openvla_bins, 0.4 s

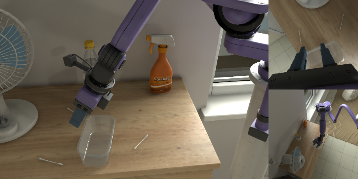R -143 69 760, -44 65 62, 30 -55 78, 40. Camera 624, 0 -82 -57

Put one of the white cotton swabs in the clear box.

74 174 133 128 128 128 108
